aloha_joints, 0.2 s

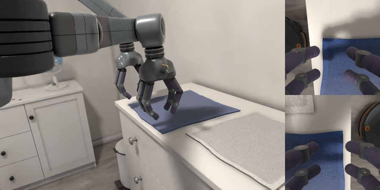R joints 85 -19 -94 74 85 -85 -129, 468 347 1018, 3 2 -100, -73 -68 -3, 44, tips 22 -32 176, 22 31 176, -22 31 176, -22 -31 176. L joints 28 138 -66 126 -66 46 32, 298 530 1018, 2 3 -100, 73 68 4, 43, tips 22 32 176, 22 -31 176, -22 -31 176, -22 31 176. Torso joints 727. Camera 673 -338 1313, -34 88 -31, 94 33 -10
[0.485, 2.408, -1.153, 2.196, -1.146, 0.809, 0.555, 0.29, 0.022, 0.032, 0.176, 0.022, -0.031, 0.176, -0.022, -0.031, 0.176, -0.022, 0.031, 0.176, 1.487, -0.337, -1.637, 1.297, 1.477, -1.492, -2.254, 0.29, 0.022, -0.032, 0.176, 0.022, 0.031, 0.176, -0.022, 0.031, 0.176, -0.022, -0.031, 0.176, 0.727]

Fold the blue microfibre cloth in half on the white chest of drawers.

[0.440, 2.358, -1.162, 2.186, -1.191, 0.755, 0.595, 0.29, 0.022, 0.032, 0.176, 0.022, -0.031, 0.176, -0.022, -0.031, 0.176, -0.022, 0.031, 0.176, 1.452, -0.328, -1.672, 1.300, 1.451, -1.461, -2.253, 0.29, 0.022, -0.032, 0.176, 0.022, 0.032, 0.176, -0.022, 0.032, 0.176, -0.022, -0.032, 0.176, 0.727]
